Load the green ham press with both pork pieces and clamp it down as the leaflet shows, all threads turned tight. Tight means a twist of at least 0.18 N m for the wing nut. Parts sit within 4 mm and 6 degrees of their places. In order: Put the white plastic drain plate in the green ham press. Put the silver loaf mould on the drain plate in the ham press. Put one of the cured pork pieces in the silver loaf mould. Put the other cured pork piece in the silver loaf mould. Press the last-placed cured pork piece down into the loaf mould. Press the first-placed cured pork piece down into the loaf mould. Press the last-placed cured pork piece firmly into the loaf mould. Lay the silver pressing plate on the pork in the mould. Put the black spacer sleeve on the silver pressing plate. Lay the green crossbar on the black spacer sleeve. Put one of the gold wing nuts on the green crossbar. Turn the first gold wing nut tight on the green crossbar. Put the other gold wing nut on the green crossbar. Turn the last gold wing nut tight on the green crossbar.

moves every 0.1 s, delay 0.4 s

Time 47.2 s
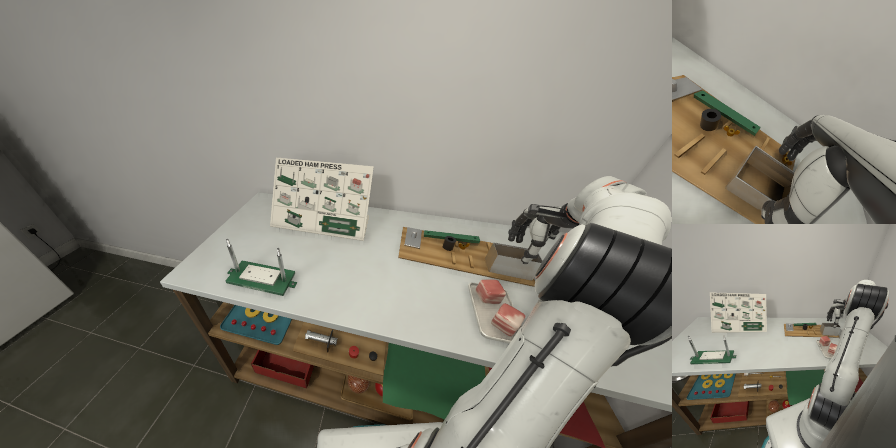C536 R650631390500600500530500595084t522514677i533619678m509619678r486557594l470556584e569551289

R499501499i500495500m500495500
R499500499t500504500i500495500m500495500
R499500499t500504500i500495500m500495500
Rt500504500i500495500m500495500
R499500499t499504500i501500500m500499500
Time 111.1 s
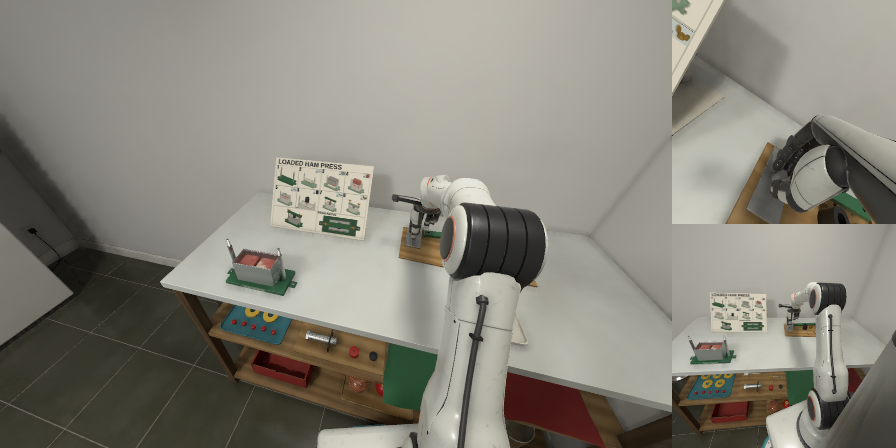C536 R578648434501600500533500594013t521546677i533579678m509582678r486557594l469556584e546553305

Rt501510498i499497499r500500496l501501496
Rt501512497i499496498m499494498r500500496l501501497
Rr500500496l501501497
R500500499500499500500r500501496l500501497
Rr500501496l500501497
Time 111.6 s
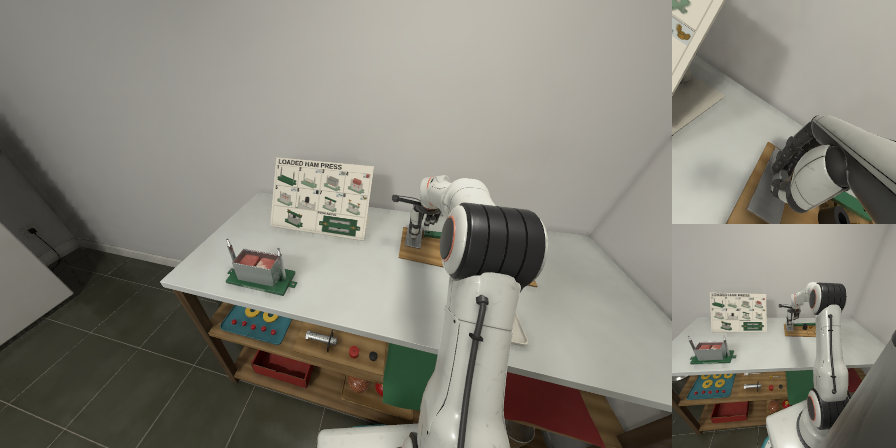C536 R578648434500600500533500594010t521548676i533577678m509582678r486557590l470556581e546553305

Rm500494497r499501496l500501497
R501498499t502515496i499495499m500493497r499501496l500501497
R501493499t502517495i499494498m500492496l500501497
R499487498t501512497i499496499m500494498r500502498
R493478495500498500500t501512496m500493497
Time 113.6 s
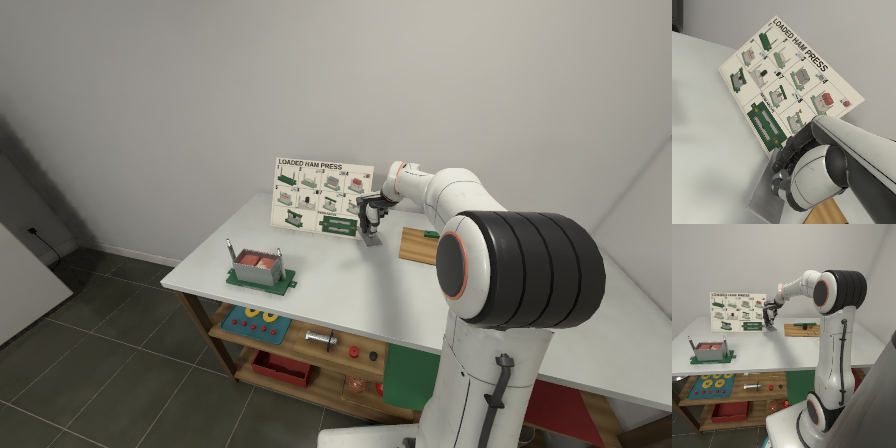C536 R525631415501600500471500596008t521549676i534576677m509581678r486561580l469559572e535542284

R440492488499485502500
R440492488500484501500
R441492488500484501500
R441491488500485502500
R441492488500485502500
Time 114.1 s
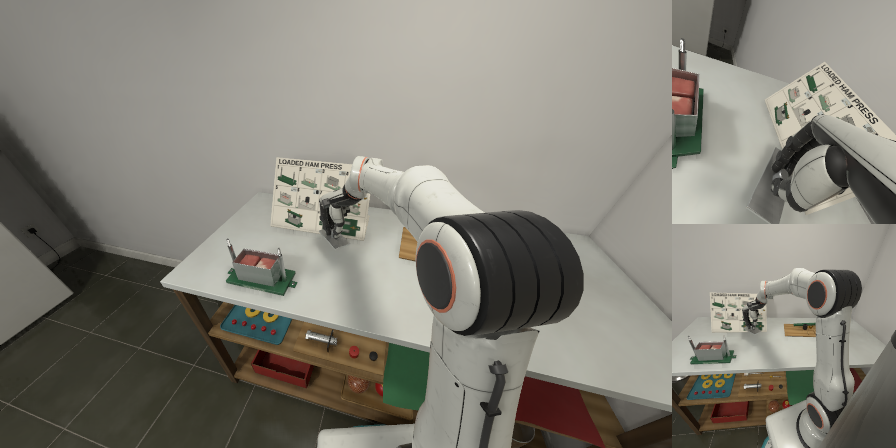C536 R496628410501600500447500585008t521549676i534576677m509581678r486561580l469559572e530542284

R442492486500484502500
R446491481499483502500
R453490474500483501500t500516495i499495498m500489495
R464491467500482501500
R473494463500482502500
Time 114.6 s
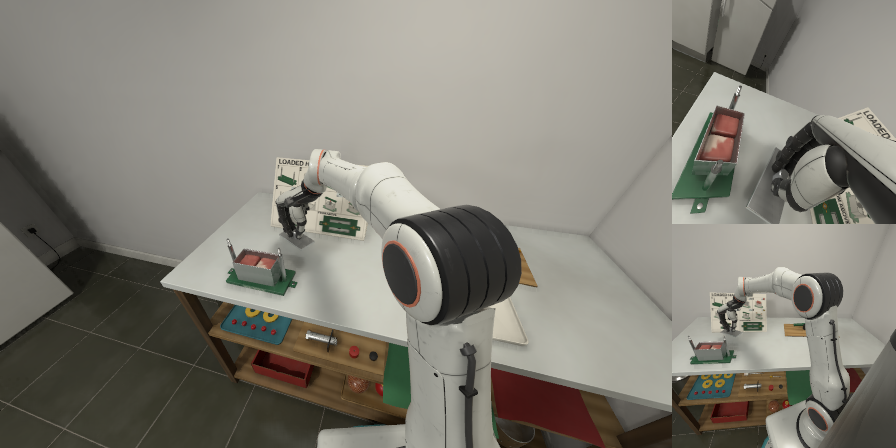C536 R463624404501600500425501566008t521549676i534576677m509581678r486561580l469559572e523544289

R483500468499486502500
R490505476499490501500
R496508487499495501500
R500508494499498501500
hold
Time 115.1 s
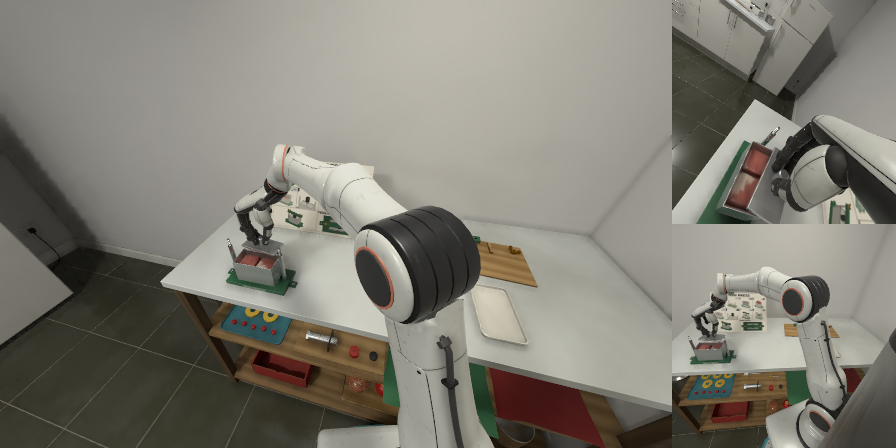C536 R437620389501600501407501536008t521549676i534576677m509581678r486561580l469559572e517546290

hold
hold
R501499499
hold
hold
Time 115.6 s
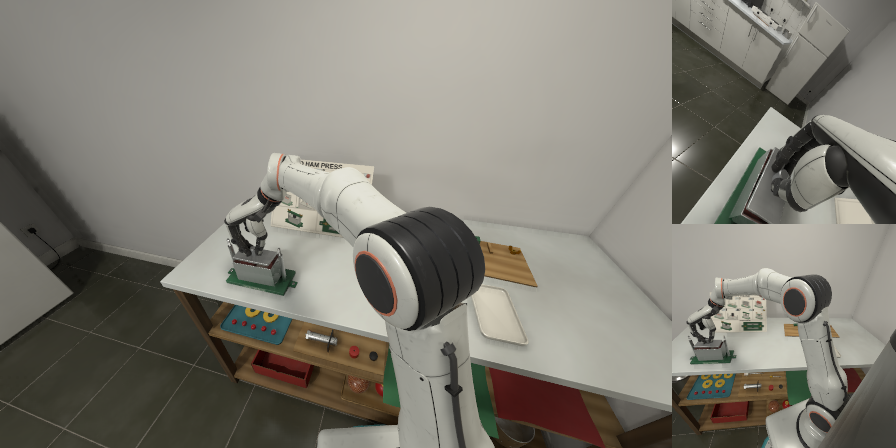C536 R434624383500600500404500526008t521549676i534576677m509581678r486561580l469559572e517545289

R502498499
hold
R502498499i499496499m499488494
hold
hold
hold
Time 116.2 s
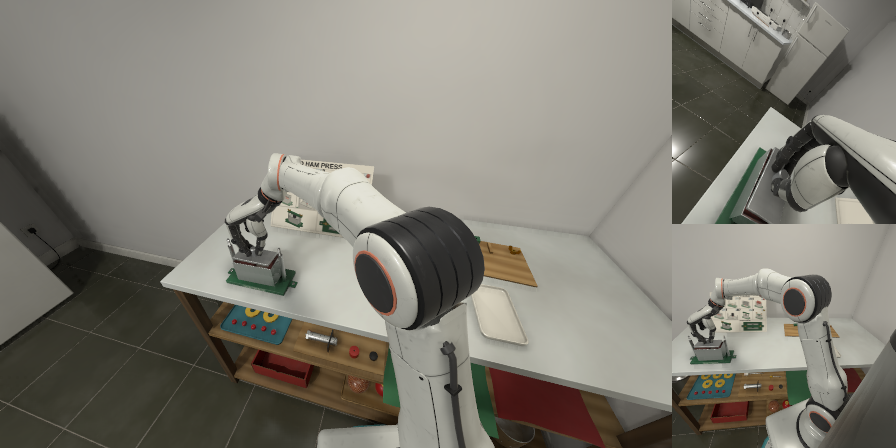C536 R434624383500600500404500527008t521549676i534576677m509581678r486561580l469559572e517545289

hold
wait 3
R502499500497500501500
R502500502494499502500
R503501505491499502500
R502500505490499502500
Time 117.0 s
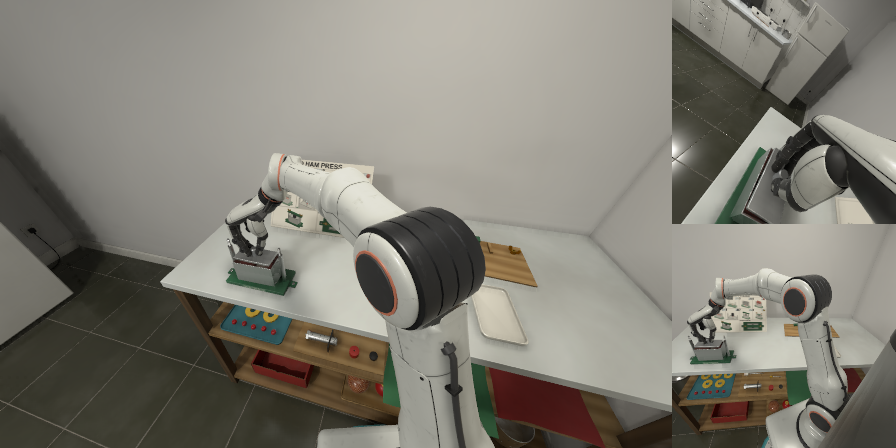C536 R434624383500600500404500527008t521549676i534576678m509581678r486561580l469559572e517545289

R502500503491499502500
R502500502493500502500
R502499501496500501500
hold
hold
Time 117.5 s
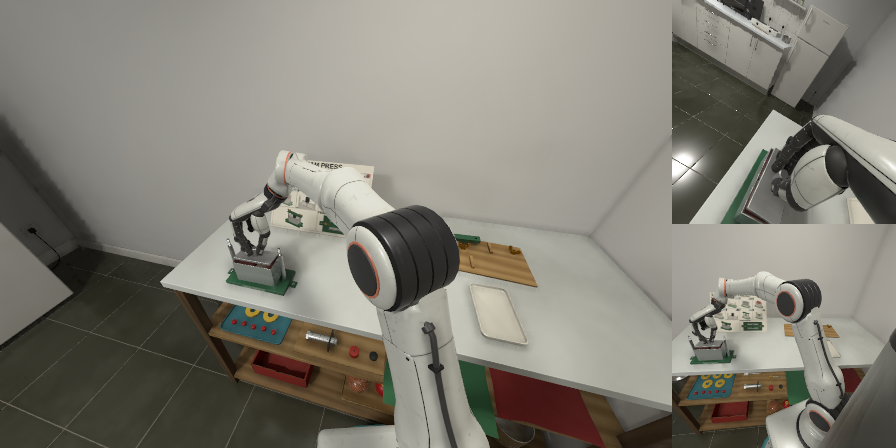C536 R434625384497599486403500525008t521549676i534576678m509581678r486561580l469559572e515549296

hold
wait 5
R501500498
R500502498500498500500
R500503498
R501504499500498500500
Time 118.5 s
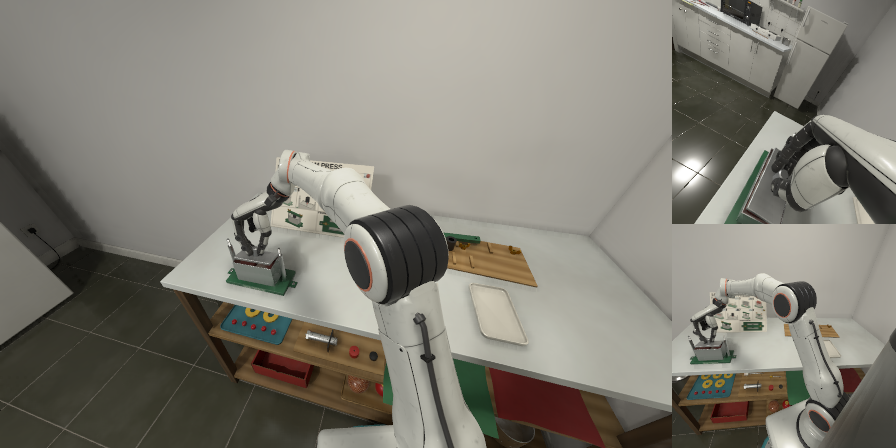C536 R435625384496598481403501525008t521549676i534576678m509581678r486561580l469559572e514551299

R501504498
R501504499
R501504499
R502504499
R501504499
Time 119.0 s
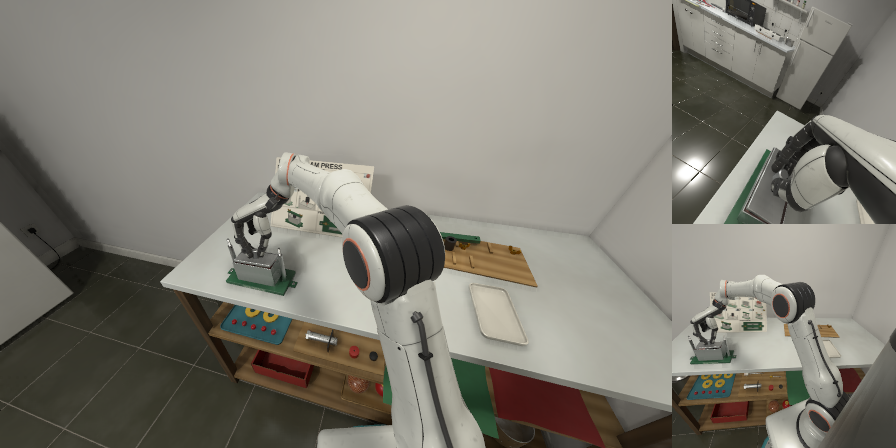C536 R435627384497598481402501522008t521549676i534576678m509581678r486561580l469559572e514551300

R501504499
R501505499
R501497499
hold
R501497499
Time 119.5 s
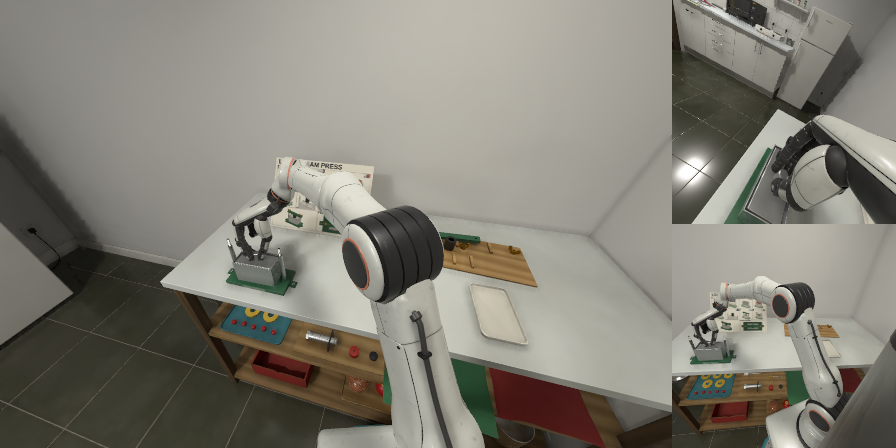C536 R434630384496598481402501522008t521549676i534576678m509581677r486561579l469559572e514552301

hold
hold
hold
hold
R500499499
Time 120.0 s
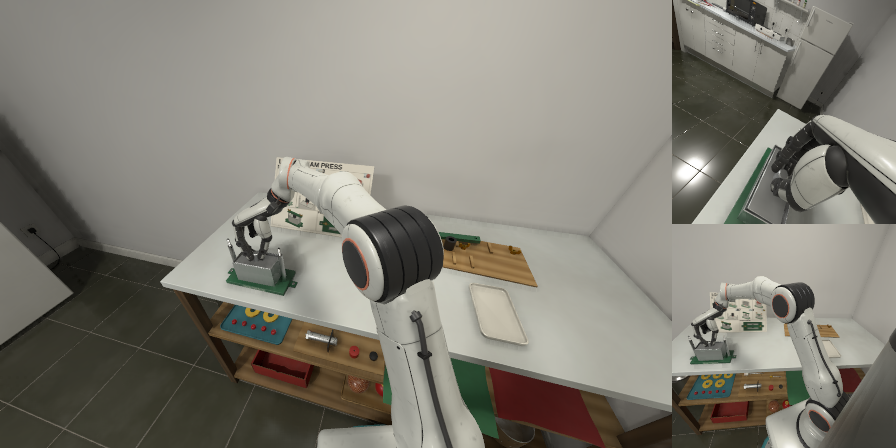C536 R434630384497598481402501522008t522549676i534576678m509581677r486561580l469559572e514552301

R500501499
R500503499
R500504499
R501506499
R501497499
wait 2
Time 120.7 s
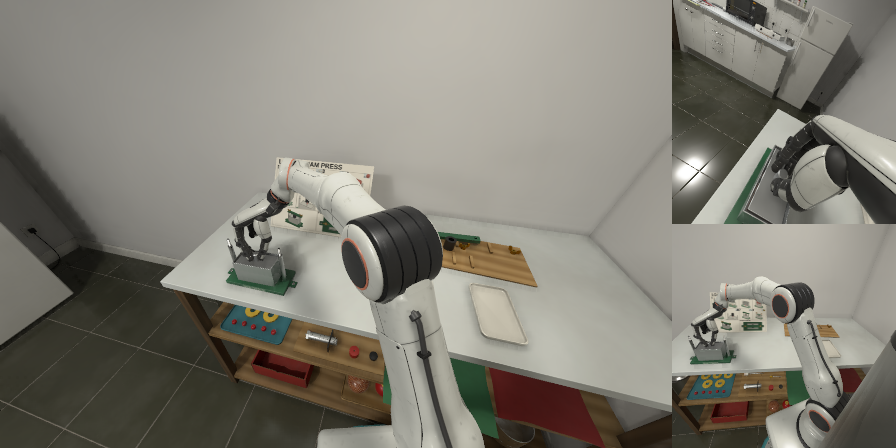C536 R434631384496598482402501522008t522549676i534576678m509581677r486561580l469559572e513552301

hold
hold
hold
R501500499
R501503499500500501500
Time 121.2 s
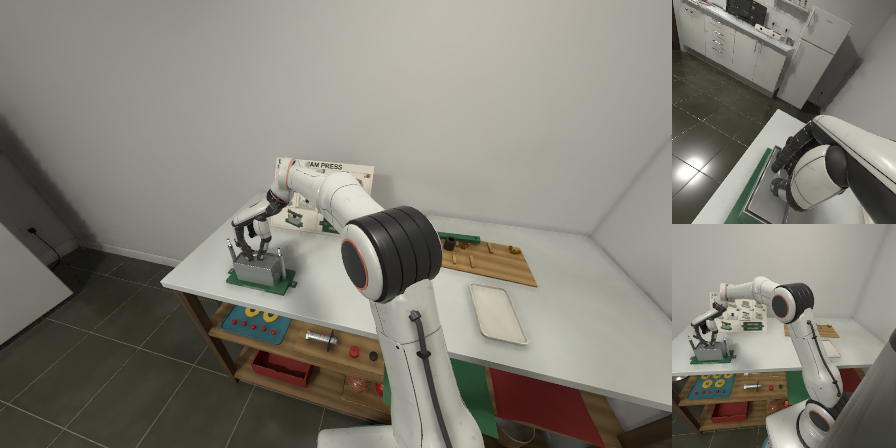C536 R434630384497598481402501522008t522549676i534576678m509581677r486561580l469559572e513552301

R501505499
R502506499
R501498499500500500500
hold
hold
hold
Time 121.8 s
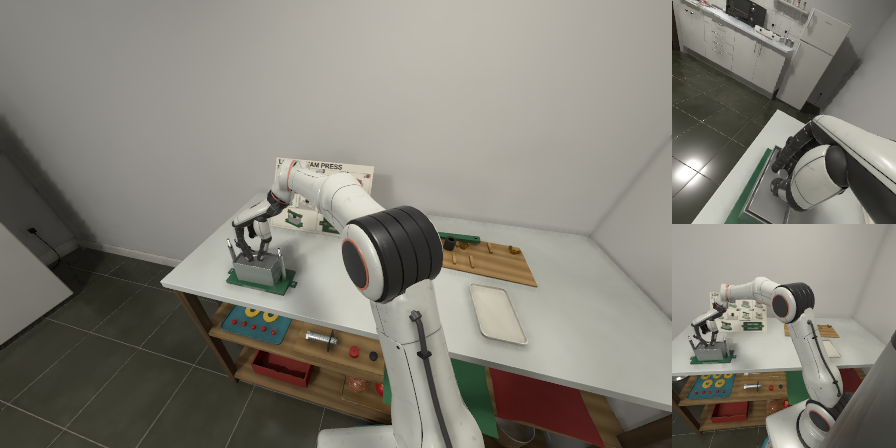C536 R434631384495598482402500522008t522549676i534576678m509581677r486561580l469559572e513552301

hold
hold
R502499499
R502499499500500499500
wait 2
R502499498
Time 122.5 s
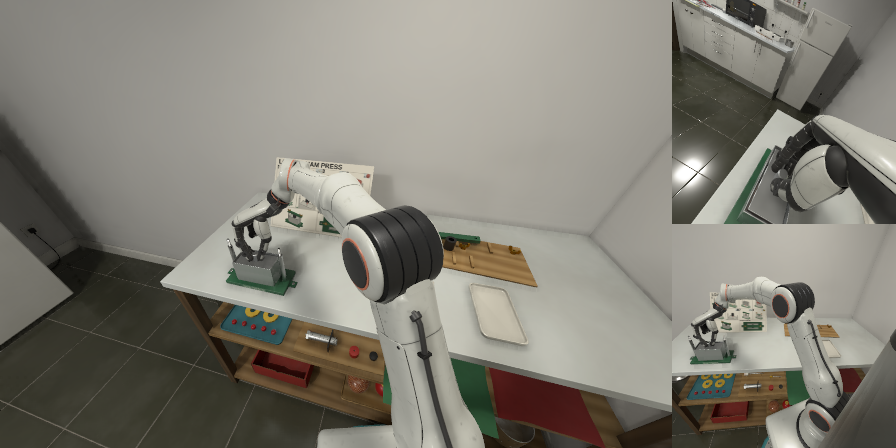C536 R434631384496598482402500522008t522549676i534576678m509581677r486561580l469559572e514552301

hold
R502499498
hold
R502499498499500499500
hold
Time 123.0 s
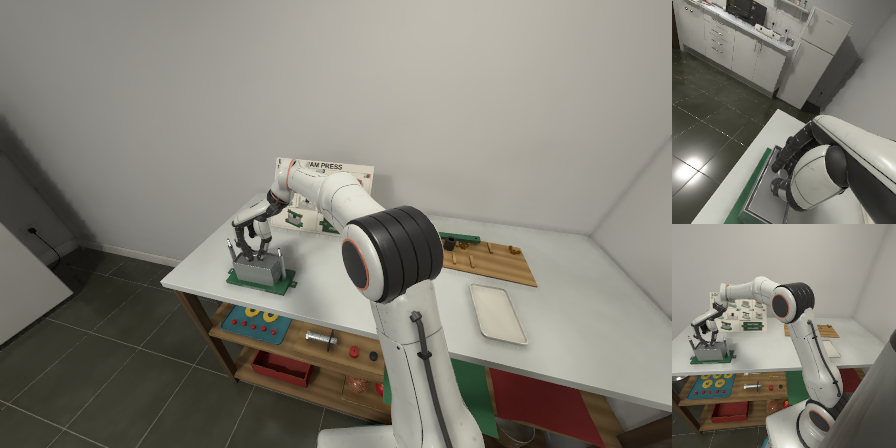C536 R434631384496598482402500522008t522549676i534576678m509581677r486561580l469559572e514552300

R501499499
hold
hold
hold
Rt500508497i499499499m499494497
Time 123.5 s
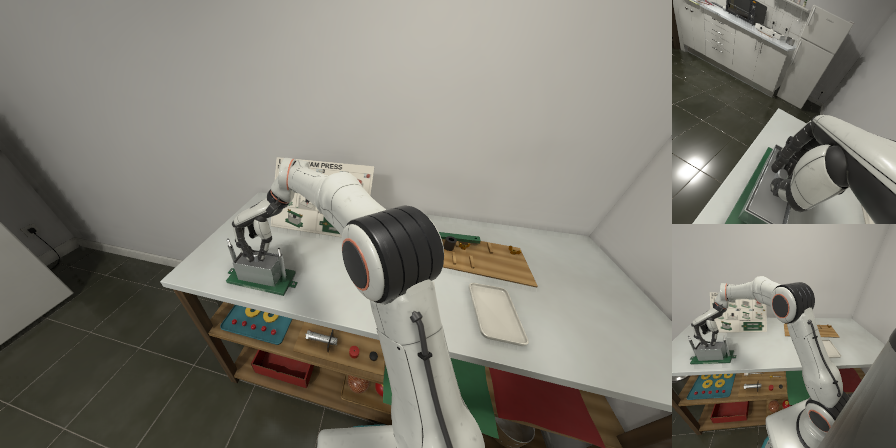C536 R434631383497598481402501522008t522549677i534576678m509581677r486561579l469559572e514552300

Rt500501500i500500501m500499500
Rt500499500i500501500m500501500
Rt500499500i500501500m500502500
Rt500498500i500502499m500502500
Rt500498500i500503500m500503500
Rt500496500i500504500m501504500
R501499499t500499500
Ri500506500r500500504l501498504
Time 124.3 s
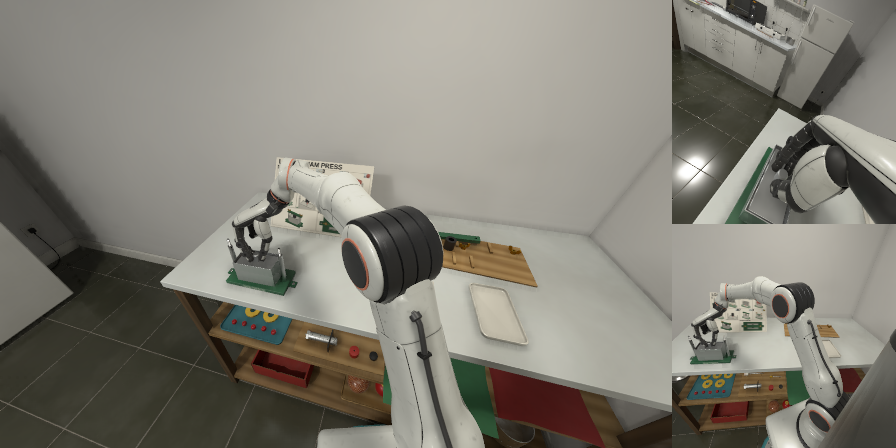C536 R434631383497598481402501522013t522546677i534578678m509583677r486561580l469559572e513552301

Rt500502500i500506500m499500501r500498505l500498504
R501495499m499500501r500497510l501497508
R501489499l500499505
R505482502502501500500t500495500i500506500m500506500r500500505l500500504
R511476507504502500500t500489500i500511500m500511500r500500503l500500502
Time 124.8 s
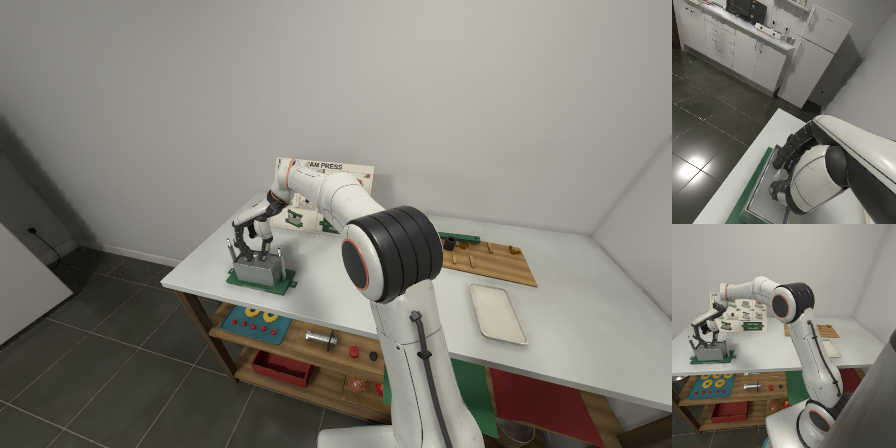C536 R434631383497598481402502522020t522544677i534585678m510587677r486560582l469558574e513552301

R522476514506504499500t500486500i500514500m500515500r500500503l501500502
R534483521509507498500m500510500l501500502
R544491524509508498500l501500502
R551497523509508498500t500498500r500499501l500499502
R557502520507508498500
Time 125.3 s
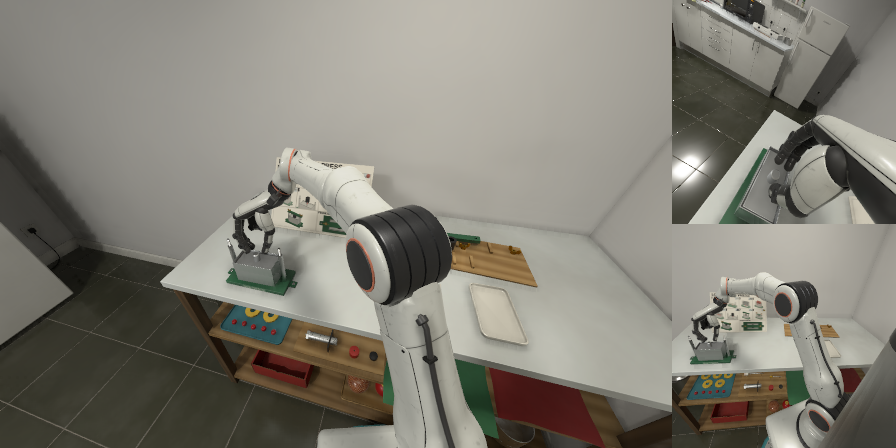C536 R437623386497599485403501524037t522538677i534596678m509596678r486558592l469556582e515550299

R561504514503507498500
R563505511501506499500
R564505509501505499500
R564505508500505499500
R564505508500506499500
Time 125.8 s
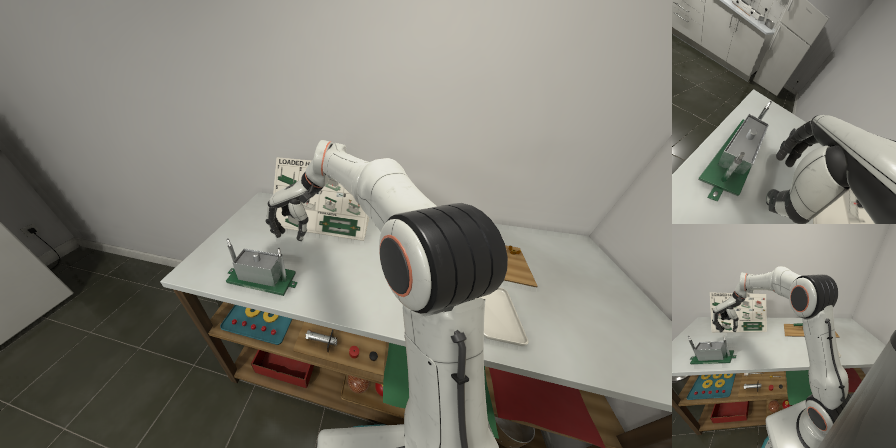C536 R464621399499600499408499538051t521530677i534603678m509603678r486557594l469555584e523545292

R563505509499506499500
R563505509499506499500
R564505509500506499500
R564505508500505499500
R563505508499505499500
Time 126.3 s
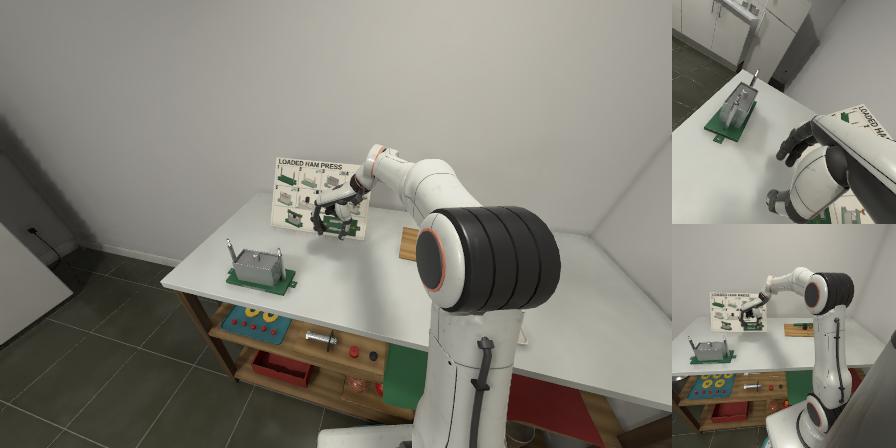C536 R498624404499600500412499548051t521530677i534603678m509603678r486557594l469555584e532544290

R562506509499506499500
R563506509500506498500
R564506509500506498500
R562505509500505499500
R562506509500505499500
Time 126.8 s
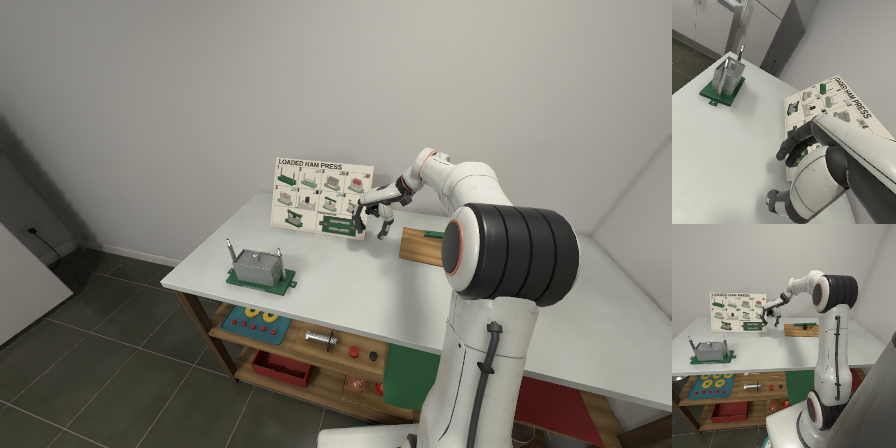C536 R528626408499600500417499556051t521530677i534603678m509603678r486557594l469555584e541545293

R562507509500505499500
R562508508500504499500
R561509508500503499500
R561510509500502499500
R557510508500502499500
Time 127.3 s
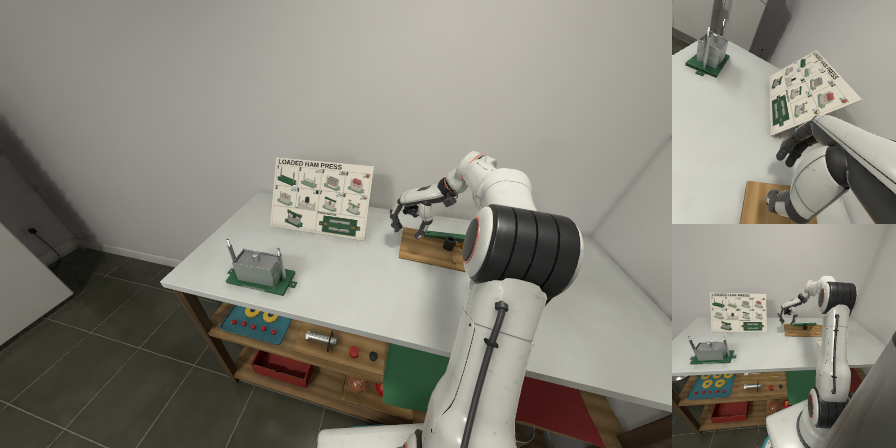C536 R566630413499600500424500565051t521530677i534603678m509603678r486557594l469555584e552551301

R552509507500502499500
R540506506501502499500
R527504504
R514501502
R504500500
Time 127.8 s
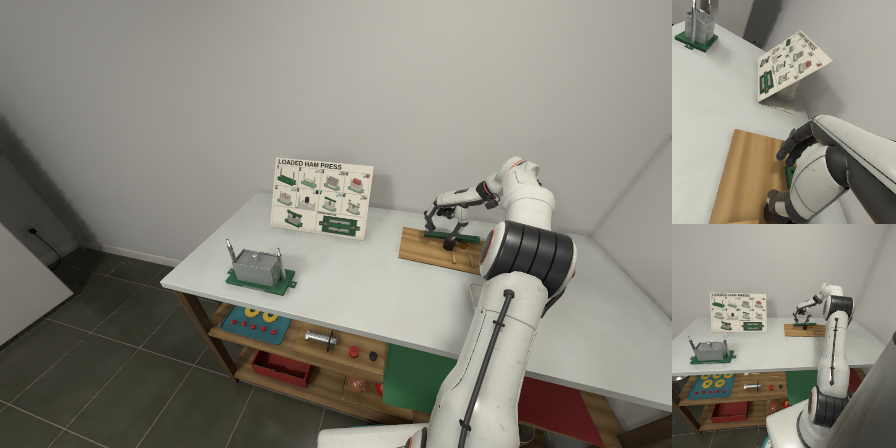C536 R598636418499600499428500569051t521530677i534603678m509603678r486557594l469555584e568566312

hold
hold
hold
hold
hold
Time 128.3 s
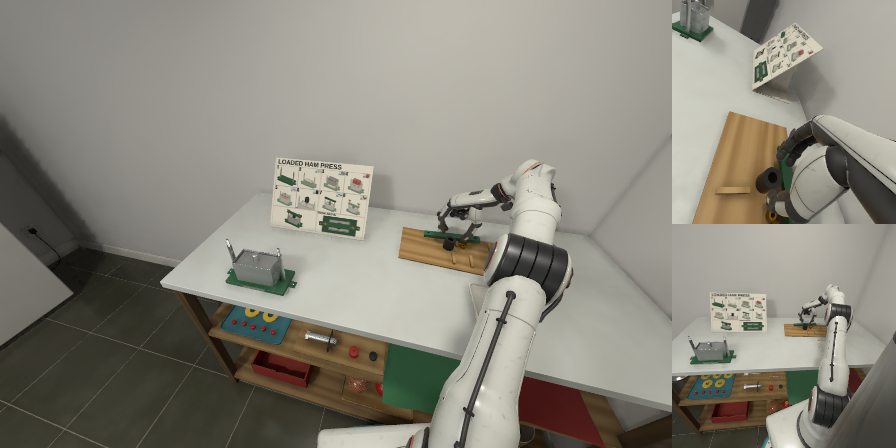C536 R609638419499600500429500570051t521530677i534603678m509603678r486557594l469555584e576576316

hold
R498498499
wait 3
R499502499
R498505499
R498509499
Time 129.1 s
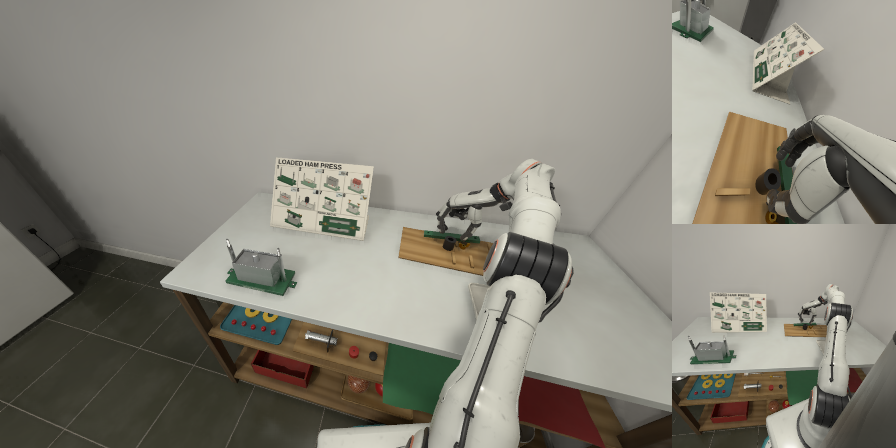C536 R609637419500600500428500570051t521530677i534603678m509603678r486557594l469555584e576575316

R498511498
R499513498500501499500
R499512499
R499510499500500500500
R499507499t500504500i500498500m500497500
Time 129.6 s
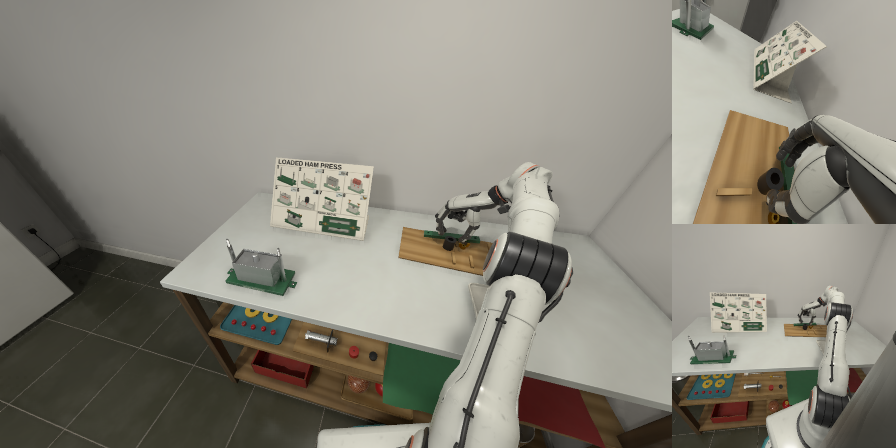C536 R608640419500600500428500570051t521530677i534603678m509603678r486557594l469555584e576575316

R500503499t500506500i500495500m500495500
hold
R500500499t500505500i500495500m500495500
Rt500504500i500495500m500495500
R499500499t500504500i500495500m500495500
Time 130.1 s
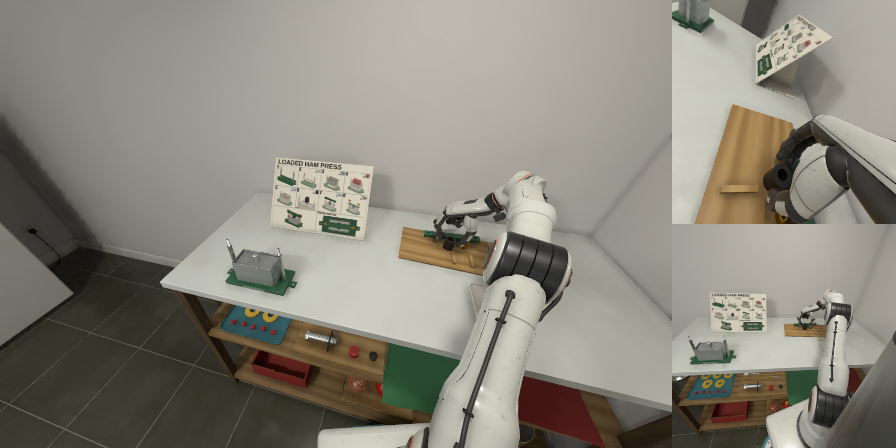C536 R608646419500600499429500570048t522532677i534602678m509601678r486557594l469555584e575575316

Rt500504500i500495500m500495500
Rt499500500i499500500m501500500
R499500498t500506498i499498499m500498499r500500499l501500499
Rt501512497i499496499m500496498r500500496l501501496
Rt502515496i499493498m499493497
R499498500r500500496l501501496
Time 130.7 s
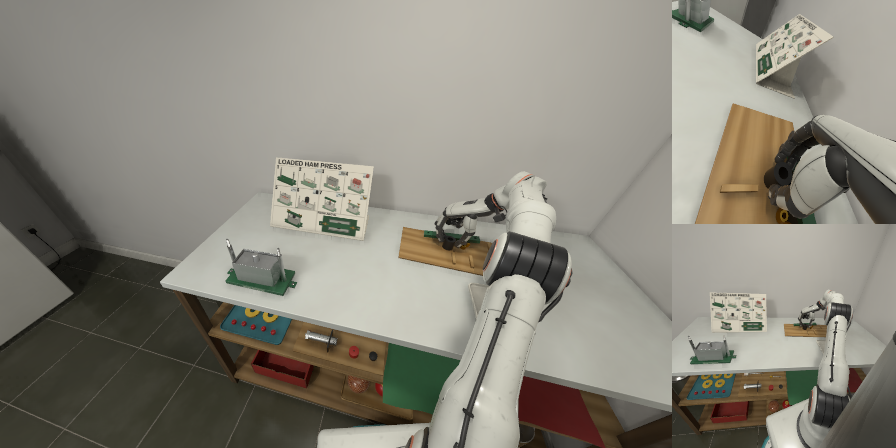C536 R608647419500600500429500570034t522538677i534594678m509594678r486557594l469555584e575575316

R499493500t501514497i499493498r500500496l501501497
R498486499r500500496l501501497
R492478497r500501496l500501497
R483473496r500501496l500500497
R468475494r499501496l500501497
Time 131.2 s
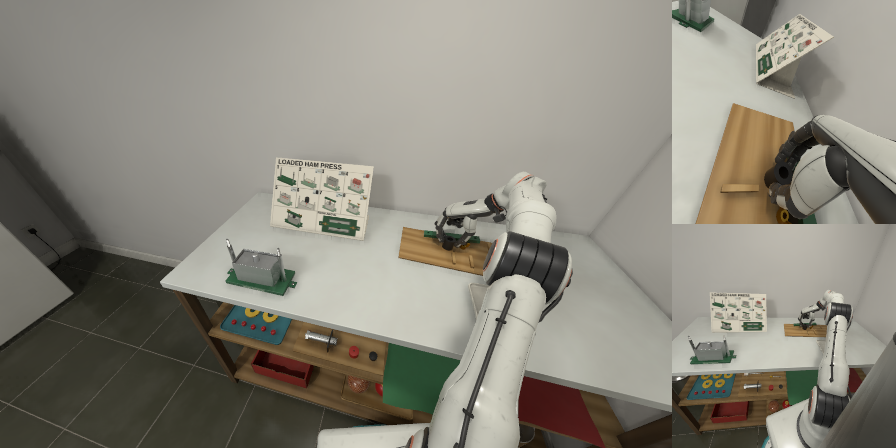C536 R608647419500600500429500570031t522541676i533593678m508593677r486557589l470557580e575575316

R456479493
R447484491r499501497l500501497
R442488490
R440491490500499500500t500513496r500502498l500501498
R439491491
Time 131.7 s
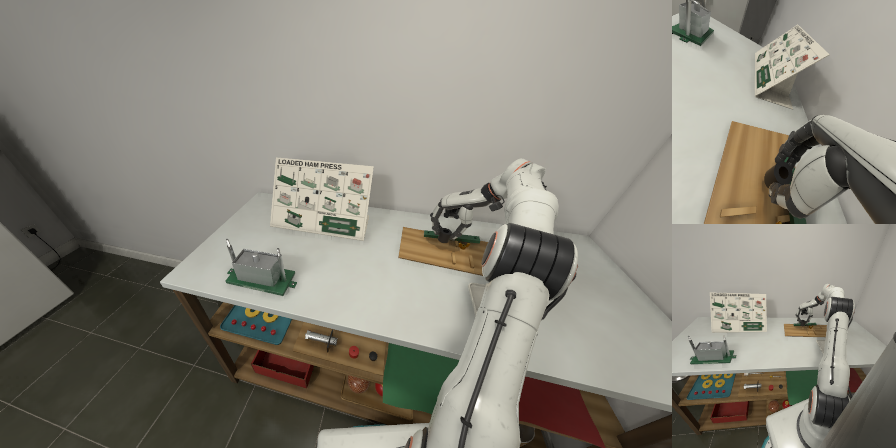C536 R598636418500600500429500570031t522541676i533593678m508593677r486558583l470558575e570568312

R439491490
R439490490t500513497r500502499
R439490491
R439491491
R438491491
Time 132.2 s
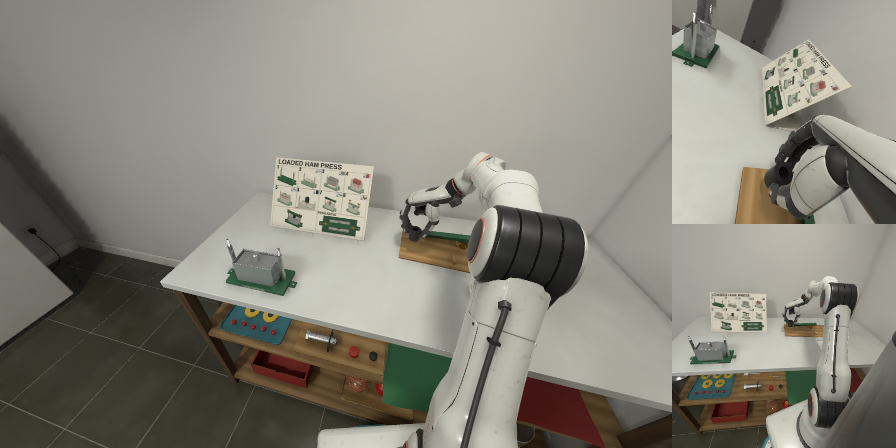C536 R567630414501600500429501570031t522541676i533593678m508593677r486559580l469560572e554552301

R439491491
R440491491
R439491491
R440491491
R440491491
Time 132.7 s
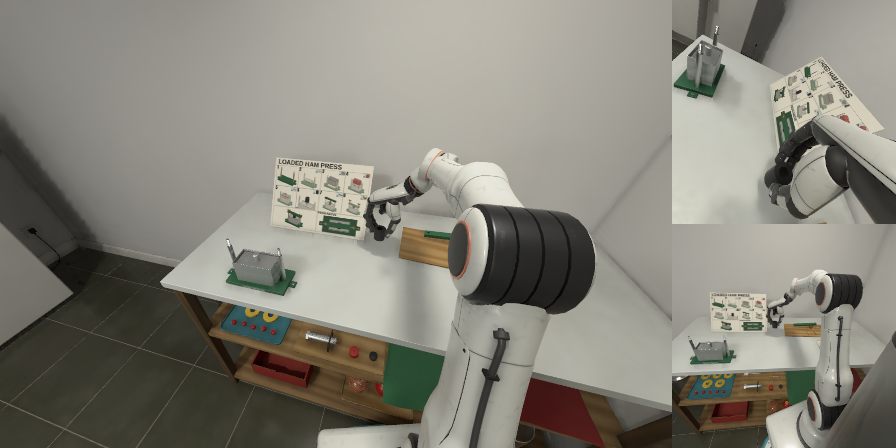C536 R534626409501600500428501570031t521540676i533593678m508593677r486561579l469560572e542544291

R440491490
R440491490
R440491491
R441491491
R442491488
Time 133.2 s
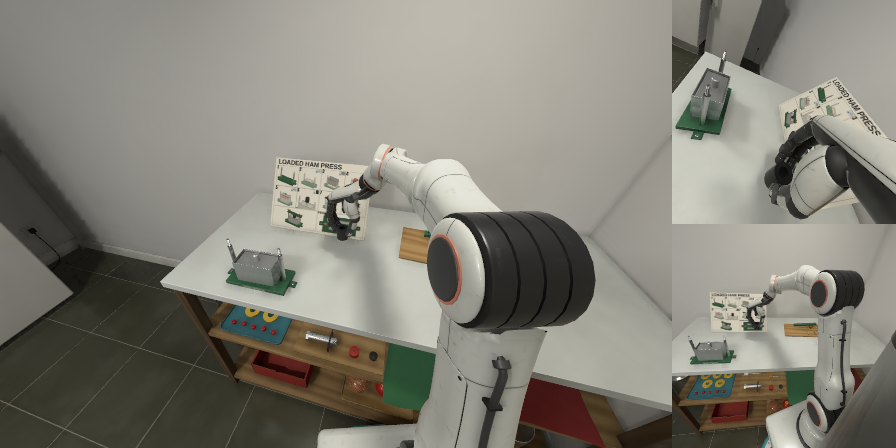C536 R501622405501600500428501570031t521540676i533593678m508593677r486561579l469560572e533542284

R443491484
R444491479
R446491475
R449492472
R453495472
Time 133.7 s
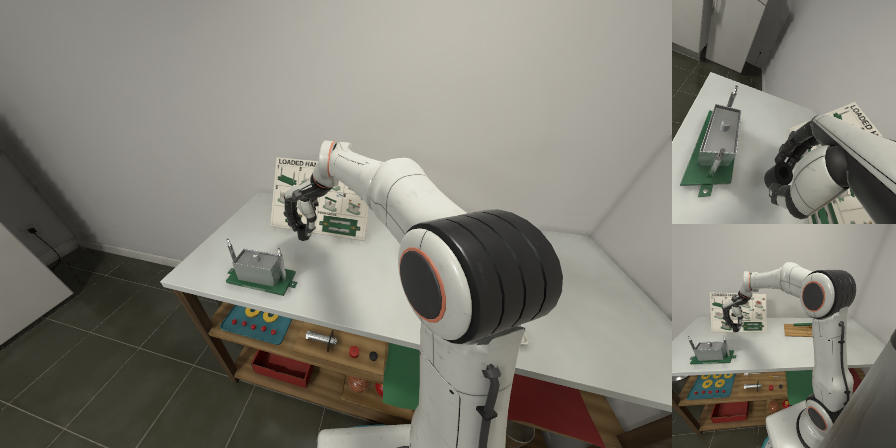C536 R468618400501600500428501570031t521540676i533593678m508593677r486561579l469560572e526542283

R463501477
R475506484
R487508491
R495507496
R500504498
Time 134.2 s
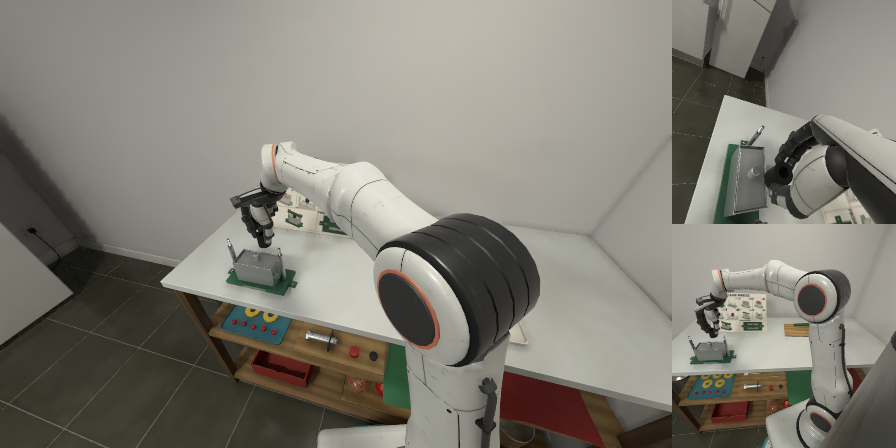C536 R440615387501600500428501570031t521540676i533593678m508593677r486561579l469560572e521541280

hold
R501499499500500501500
hold
hold
hold
